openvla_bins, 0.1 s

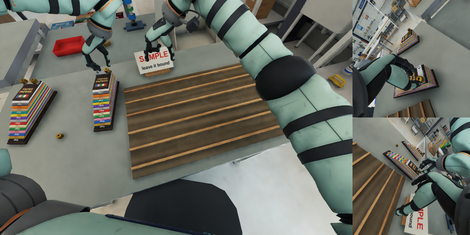R -56 -199 423, 3 48 87, -100 3 2, 50, tips 13 -3 104, 12 82 105, 5 36 62. L -278 -197 478, 3 49 87, 89 -41 20, 23, tips 13 -21 105, 20 -57 105, 6 -57 105. Base. Head 9 49. Camera 423, -3 -48 -87

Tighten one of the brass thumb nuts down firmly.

128 128 128 128 128 128 157 128 128 128 128 128 128 128 128 128 128 128 128 128 128 128 72 128 128 128 128 128 128 128 128 128 128 128 128 128 128
